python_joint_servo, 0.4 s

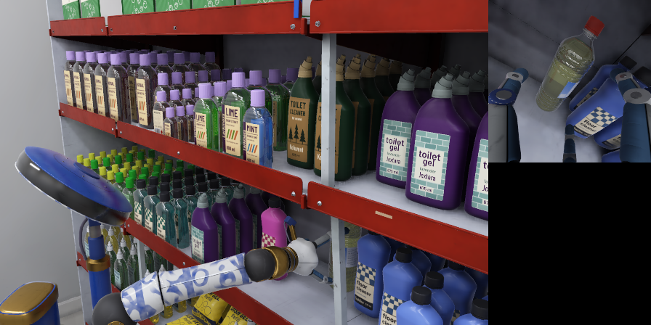R joints -45 -10 -25 92 52 33 33, 517 256 147, 66 72 -20, 74 -68 0, 138, tips 0 -77 148, 66 38 148, -66 38 148. Torso joints 194. Camera 419 -861 696, -10 96 -27, 99 10 -1
arm.servo_j([-0.791, -0.178, -0.439, 1.604, 0.901, 0.577, 0.574])
arm.gripper.move(0.138)
arm.move_thumb(0.000, -0.077, 0.148)
arm.move_index(0.066, 0.038, 0.148)
arm.move_middle(-0.066, 0.038, 0.148)
torso.move(0.194)

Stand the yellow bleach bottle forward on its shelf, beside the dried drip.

arm.servo_j([-0.737, -0.057, -0.273, 1.548, 0.694, 0.358, 0.853])
arm.gripper.move(0.131)
arm.move_thumb(0.000, -0.073, 0.148)
arm.move_index(0.060, 0.034, 0.149)
arm.move_middle(-0.060, 0.034, 0.149)
